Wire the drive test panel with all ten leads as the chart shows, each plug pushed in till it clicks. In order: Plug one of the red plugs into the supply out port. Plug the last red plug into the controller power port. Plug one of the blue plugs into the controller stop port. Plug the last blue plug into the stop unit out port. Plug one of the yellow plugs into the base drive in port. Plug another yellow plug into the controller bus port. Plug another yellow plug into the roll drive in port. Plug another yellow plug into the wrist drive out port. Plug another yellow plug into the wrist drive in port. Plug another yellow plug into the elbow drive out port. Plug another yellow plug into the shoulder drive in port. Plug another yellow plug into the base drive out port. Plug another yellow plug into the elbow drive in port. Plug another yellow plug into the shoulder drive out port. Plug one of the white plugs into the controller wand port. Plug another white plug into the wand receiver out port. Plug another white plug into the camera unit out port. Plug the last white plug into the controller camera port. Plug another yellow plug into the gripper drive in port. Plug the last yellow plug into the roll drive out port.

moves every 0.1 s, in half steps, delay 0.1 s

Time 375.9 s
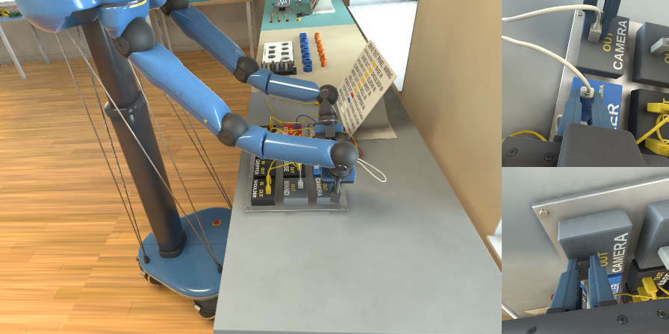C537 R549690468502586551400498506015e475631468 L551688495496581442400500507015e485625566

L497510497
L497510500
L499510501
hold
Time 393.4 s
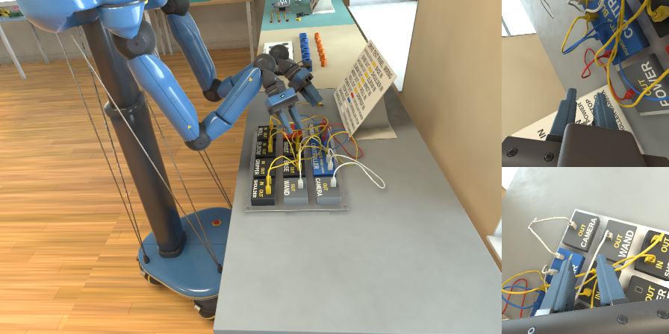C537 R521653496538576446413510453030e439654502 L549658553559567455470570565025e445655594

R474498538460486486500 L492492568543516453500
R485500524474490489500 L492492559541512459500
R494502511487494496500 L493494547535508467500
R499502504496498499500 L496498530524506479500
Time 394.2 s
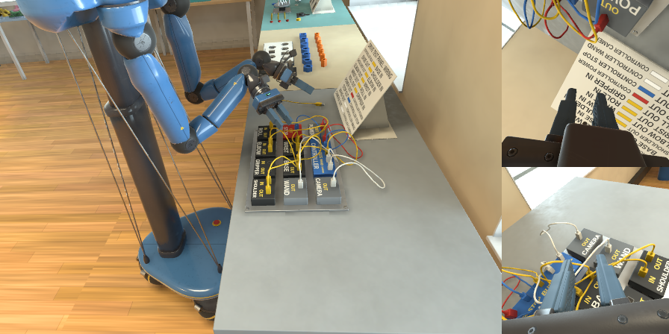C537 R515652506550551430419500441030e428657503 L546655572582550470509540591025e426658599

hold
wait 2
L501500499
hold
hold
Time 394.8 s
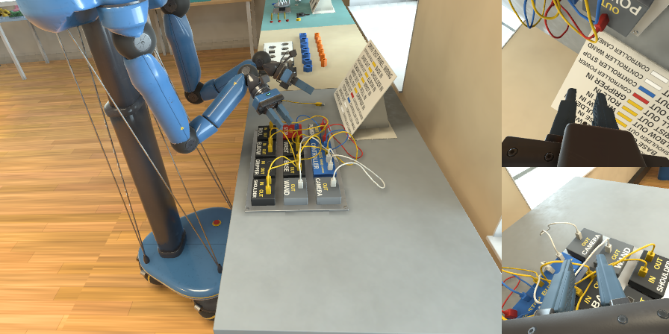C537 R515652506550551430419500441030e429657503 L547655572582550470509540591025e426658599

R500500500500500500497 L499498499499500501503
R501500496504502501500 L500498494497500503500
R506500491509504503500 L501500490493498507500
R514502477520508508500 L503502475483496517500
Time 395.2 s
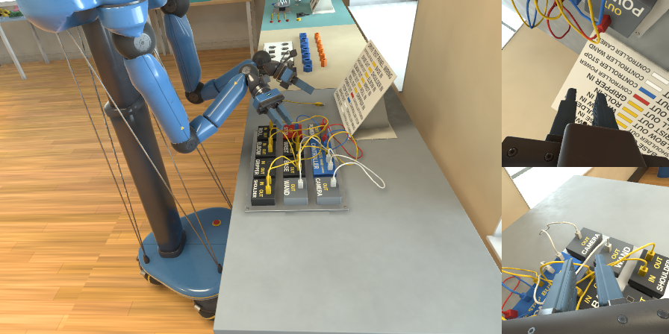C537 R516652505549553431418500442027e429656503 L547655571581550470508542591025e427658599

R522502463535512512500 L505502455471492527500
R531502452548514511500 L506502439464488537500
R535502444555516506500 L506502431459486544500
R536502440557516499500 L506502428461482549500
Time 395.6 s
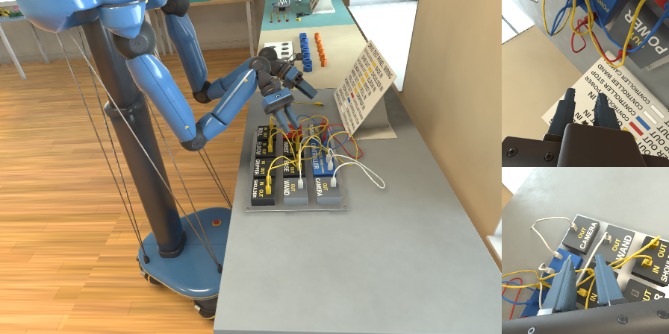C537 R521653496539574446413510452027e436655503 L548656560570560462489561578028e435657597

R536502440558516492500 L506500428464482551500
R535502442559518491500 L505500426467480551500
R535502442564520492500 L506500428469478551500
R536502443564520495500 L506500428474476553500
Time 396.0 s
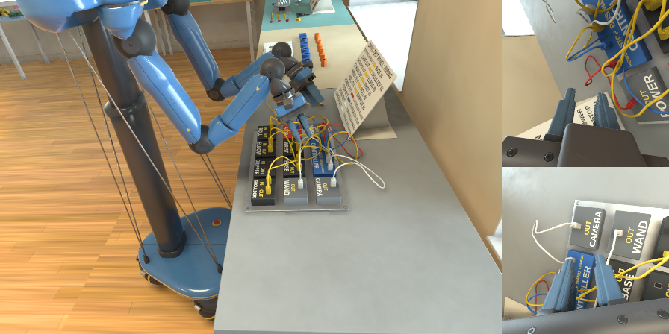C537 R529654483538590479409532474027e445653495 L549656544550573453453568556028e451654592

R536504443564520501500 L506500428478476554500
R538508442564518506500 L506502428482476555500
R539514443562516513500 L506502428485474555500
R539530451554508519500 L508502429489474554500
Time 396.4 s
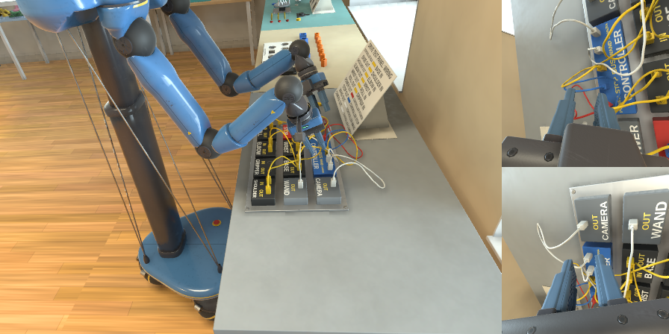C537 R538656470535592519406535506027e454649481 L550657527527582449419548534028e466646584

R538546461546502522500 L506506431494474552500
R534564477531496525500 L505520429498474548500
R528576491517490525500 L503538428500476542500
R521572501509488523500 L504556436502482533500
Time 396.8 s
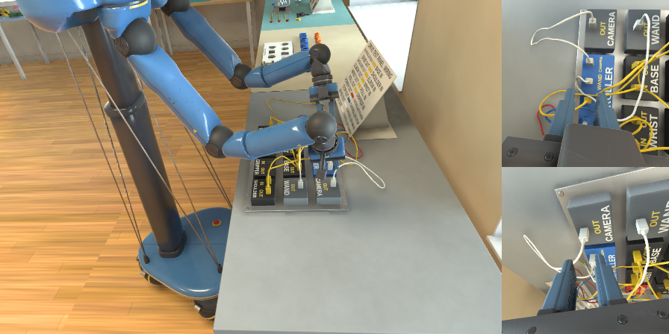C537 R545667462518587547402513514027e464640468 L552661511504586449402513514028e479635574

R516560507503488520500 L501570450500490520500
R510540507499492513500 L500568466500496508500
R504520504499496507500 L498558479500498500500
R500506503499498501500 L497536489
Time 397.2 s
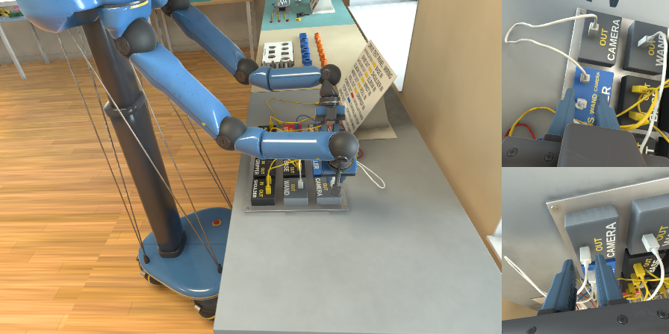C537 R549679462504586550400500508027e473632466 L552675501495586450400499507028e484627568

L499518496
L501506499
L500502500
R500500500
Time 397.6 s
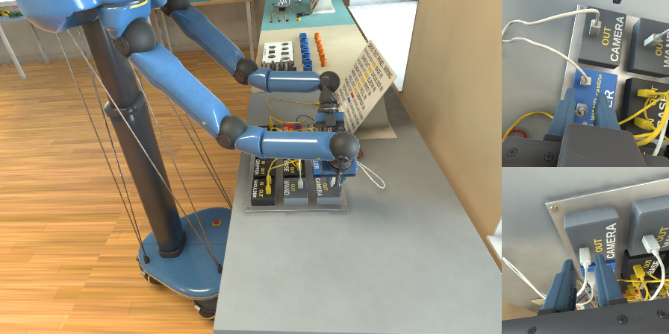C537 R549679463503587550400500507027e474631466 L552679500496586450400500507028e483627567

hold
hold
R500500500 L500500500
R500504503 L499504499
R500510506 L499510493
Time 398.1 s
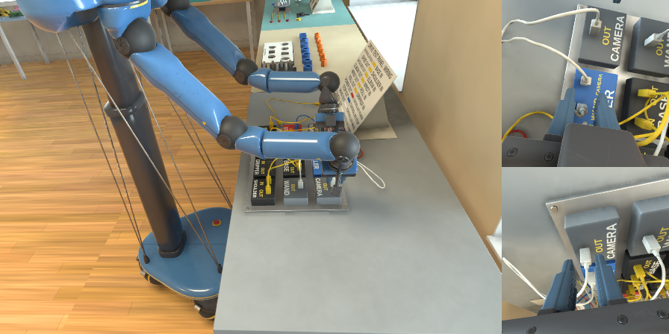C537 R549679463503587550400500507027e474631466 L552679500497586450400500507028e483627567

R500518511 L498518490
R502526516 L500526486
R503530517 L497530483
R502526516 L497528483
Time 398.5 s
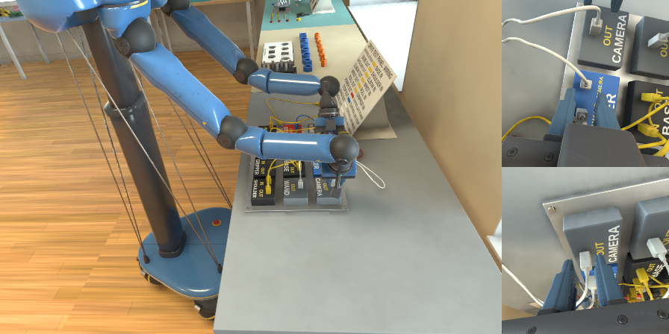C537 R549683465503587550400500507027e473632467 L551683497496586450400500507028e484626566

R500522514 L498522487
R500514508 L499514493501500501500
R500506503 L499508496
R501502501
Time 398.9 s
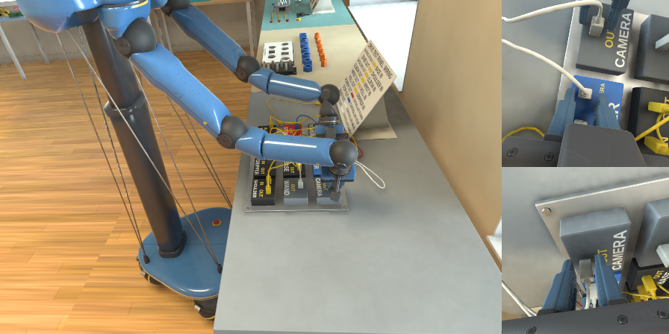C537 R549689468503587550400500507027e473632468 L551688495496587450400499507028e485623563

hold
hold
R499498499500500500473 L500500500500500500472
hold
L500498500
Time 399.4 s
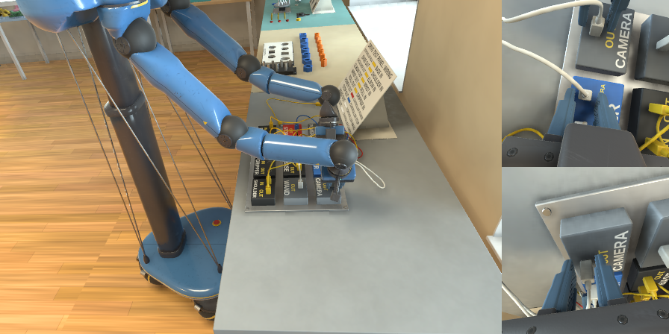C537 R549689468503587550400500507027e474632468 L551689494496587450400499507028e486622563

hold
hold
hold
hold
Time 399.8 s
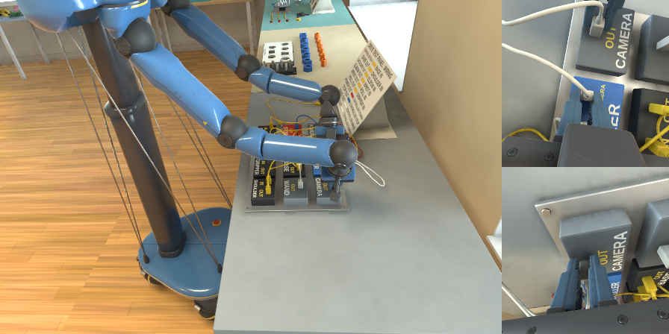C537 R549689468503587550400500507015e473632468 L551689494496587450400499507015e486622563

hold
R500506500 L499506501
R500510500 L499510501
R500516500 L499516501
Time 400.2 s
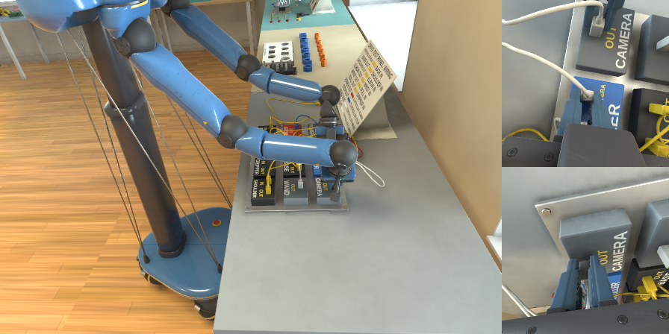C537 R549689468503586550400500507015e474632468 L551689494496587450400499507015e486622563

R500522500 L499522501
L500522500503500500500
R501516501
hold
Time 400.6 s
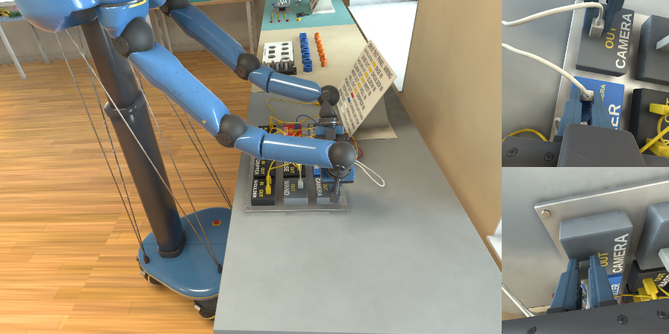C537 R549690468504586550400501507015e474632468 L551689494497586449400500507015e486621563

hold
L500524500504500504500
L500526500506500506500
L499528501
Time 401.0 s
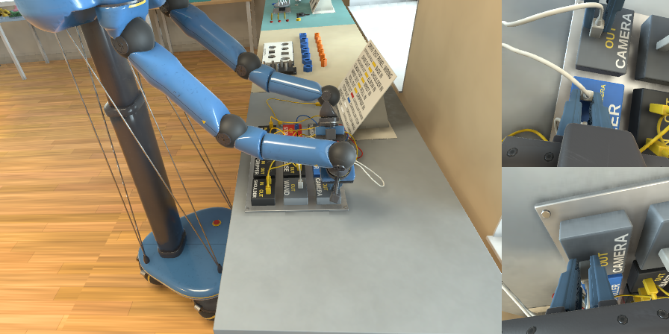C537 R549690468504586550400501507015e474632468 L551689494495586449400499507015e487620562

hold
hold
R500508500 L500512500503498500500
R500500500500500503511 L501500501501498499511
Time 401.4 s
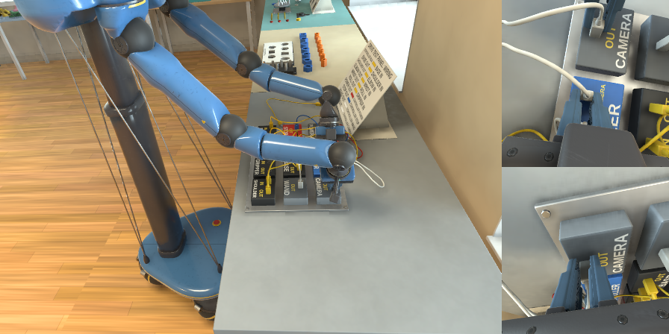C537 R549690468504586550400501507015e474632468 L551689494495586450400499507015e488619562

R500498500 L501498501501500499500
L501496501
hold
R499498501
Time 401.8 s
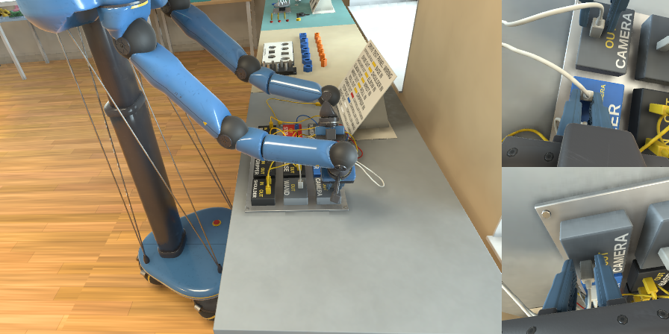C537 R549689468503586550400500507026e473632468 L551689494496586450400500507022e485623563

L499500501
hold
hold
hold
R499486493 L500494503
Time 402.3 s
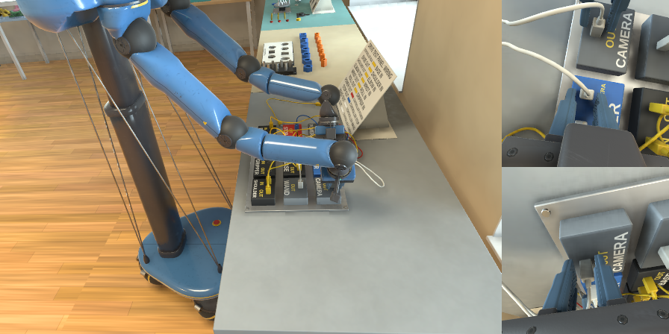C537 R549689468503586550400500507026e473632468 L551689494496587450400500507026e485623563

R498466484499500499500 L501486507
R493432473499504493500 L500466517
R486406469498506487500 L500444528
R477402480496510482500 L499436535500502497500
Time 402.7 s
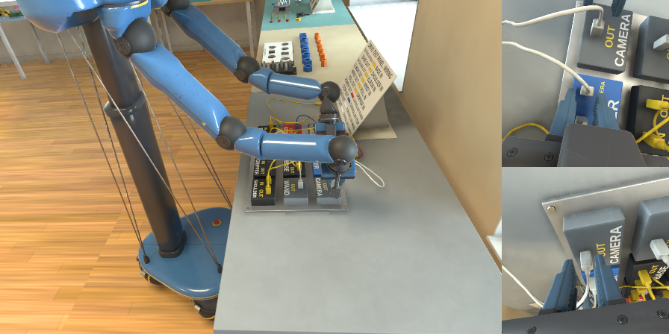C537 R549681464506587549400502508026e472633467 L552685496496587450400500507026e484625565

R470410496493514476500 L499436535
R466422509490512473500 L499436544500504492500
R464436526477506475500 L498432562498512479500
R459454541462500479504 L497436578500520466500
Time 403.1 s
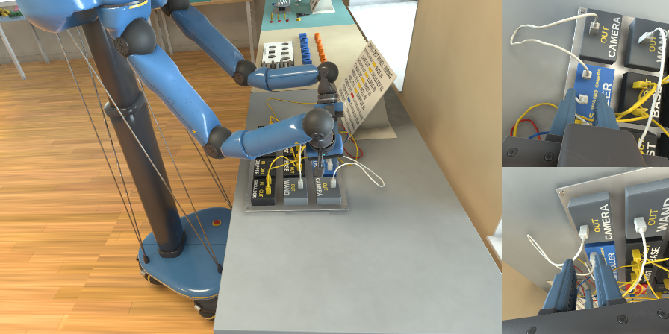C537 R543661462526587542403521516026e462642469 L552670505499587450400504508026e482630570

R461476554449492484500 L495454585501526453500
R462494561439486488500 L492474585505528446500
R463500564436480494500 L491488581509530445500
R462498561436478499500 L491492575512530445500
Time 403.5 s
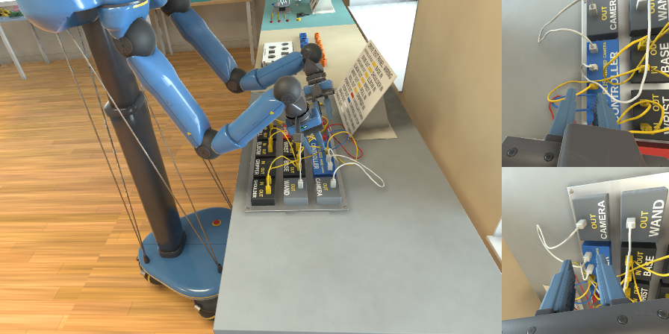C537 R535655473537593510407537500030e452650483 L551660523519584449410536526026e471642580

R464500560435478504500 L492494574518528445500
R464500560435480506500 L492494574521526445500
R462498558438482509500 L492494574525524446500
R462496558439484508500 L492494574531522446500
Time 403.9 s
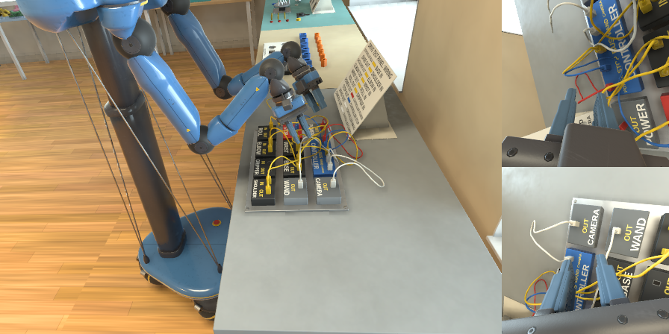C537 R526655487537588470409527468030e444653496 L549658540543577452441564549026e457651589

R462498558439484502500 L492492574533522446500
R465498556443484495500 L491492575536522449500
R469498548450484491500 L491494575540520450500
R476500538460486486500 L492494571540516453500
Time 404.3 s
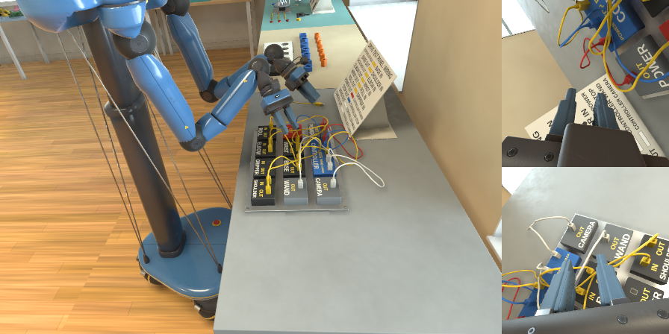C537 R518654500541567438414506449030e434655503 L547656557565565461479565573026e441656595

R486500523476490490500 L494494561538512459500
R494500511490496496500 L495494548534510469500
R497502503496500499500 L498498531521506481500
R500502500 L502500516510502490500
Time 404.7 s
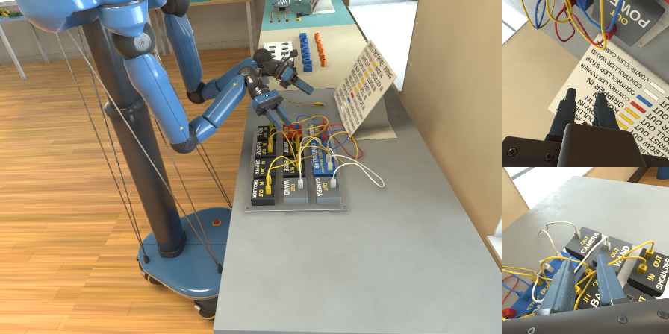C537 R515654506550550429418500442030e428657503 L546655570580552469505544590026e428658599

hold
L500500500
hold
hold
B500501500
